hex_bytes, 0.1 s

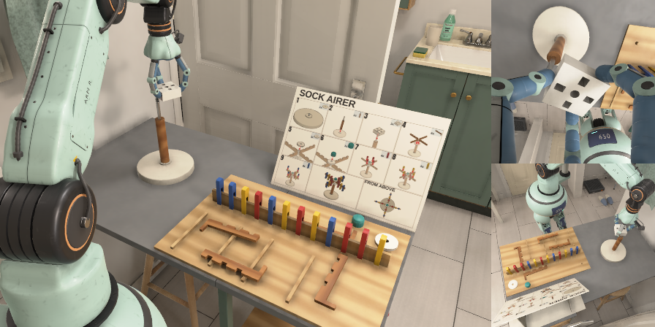R -220 436 1046, 0 100 0, 60 0 -80, 57, tips 0 -32 145, 33 18 146, -35 18 146. Base. Camera 1540, 0 55 83, 100 0 0

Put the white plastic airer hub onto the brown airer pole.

7B578382E800800800B48800800800800800800800800800800800800
